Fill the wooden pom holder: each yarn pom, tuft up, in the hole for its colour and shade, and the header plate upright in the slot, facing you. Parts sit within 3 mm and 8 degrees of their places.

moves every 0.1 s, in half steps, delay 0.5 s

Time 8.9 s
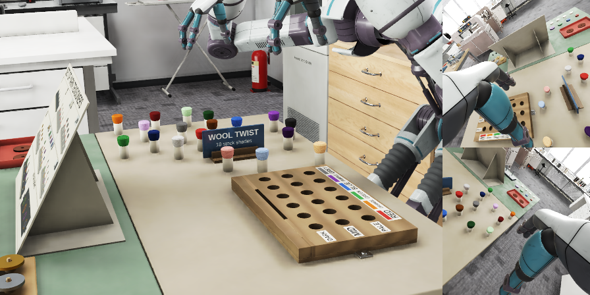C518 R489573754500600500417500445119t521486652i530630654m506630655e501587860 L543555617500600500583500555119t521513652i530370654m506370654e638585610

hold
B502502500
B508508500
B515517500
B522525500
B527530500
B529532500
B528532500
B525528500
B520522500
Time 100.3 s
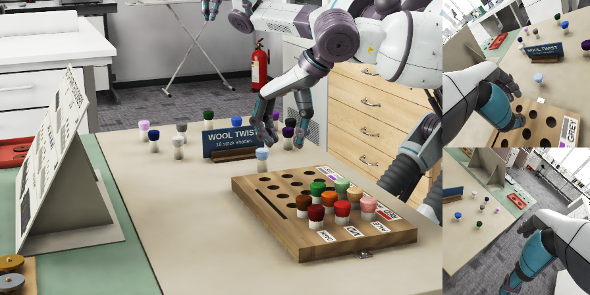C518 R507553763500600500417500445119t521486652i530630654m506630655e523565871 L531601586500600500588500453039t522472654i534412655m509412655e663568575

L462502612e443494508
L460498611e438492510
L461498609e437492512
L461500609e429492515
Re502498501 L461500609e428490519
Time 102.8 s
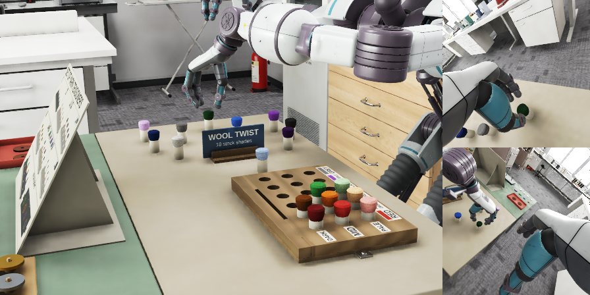C518 R507553763500600500417500445119t521486652i530630654m506630655e524565871 L489608703500600500588500453039t522472654i534412655m509412655e588561604

L500538500t500493500i500506500m500505500
L500528500m500505500
L500514500t500494500i500506500m500505500
Lt500495500i500506500m500506500
L500500500t499495500i500506500m500505500
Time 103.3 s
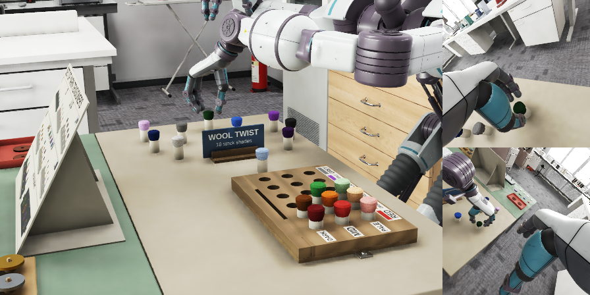C518 R507553763500600500417500445119t521486652i530630654m506630655e524565871 L490613704500600500588500453039t522472654i534412655m509412655e588564603

Lt499495500i499506500m500506500
Lt500498500i499506500m500506500
Lt500497499i499501499m500501499
Lt501493498i500502499m500501499
L500496500t501489497i500502499m499502498
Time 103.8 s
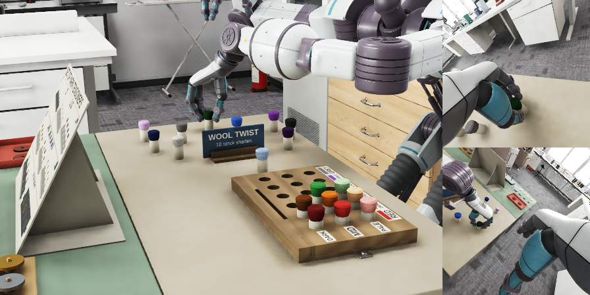C518 R507553763500600500417500445119t521486652i530630654m506630655e524565871 L490618704500600500588500453022t522463654i534421655m509420655e588568603

L500474500t501489497i499505499m499504498
L501448496m499505498e503466499
L505424483i499506498m500505498e512454492
L510412465e527454481
L518418438e542464471
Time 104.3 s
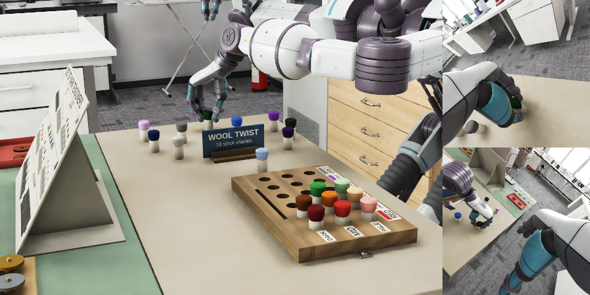C518 R507553763500600500417500445119t521486652i530630654m506630655e524565871 L490618704500600500588500453018t521461654i534424655m509422655e588568603

L522432416e559474459
L527458399e568492454
L528474393e572502453
L528488391e576506455
L528494391e577510457
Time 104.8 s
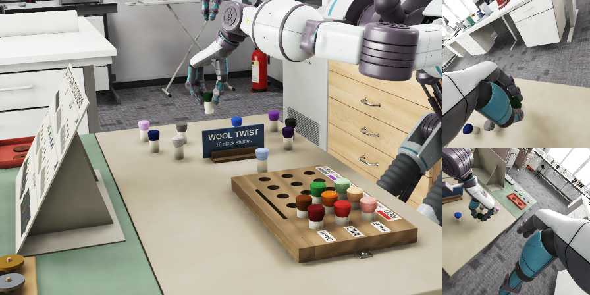C518 R507553763500600500417500445119t521486652i530630654m506630655e523566871 L491602699499600500588501453016t521460653i534425655m509423654e590560601

L531498390e576516461
Re502498501 L530502387e574518465
L530500387e569512472
L529500389e566514475
L529500389e567512477
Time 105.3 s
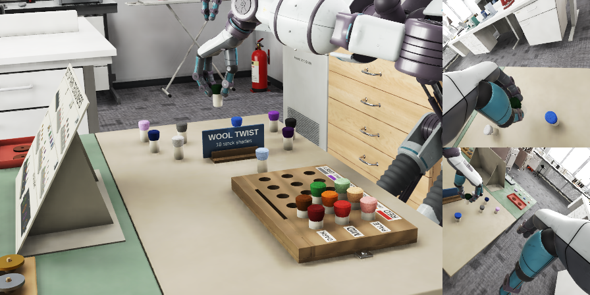C518 R507553763500600500417500445119t521486652i530630654m506630655e524565871 L498593672499600500588501453016t521460653i534425655m509423654e607558590

L529502389e561512481
L529498389e558508484
L531502390e553512487
L529500389e552508488
L529500389e547508491
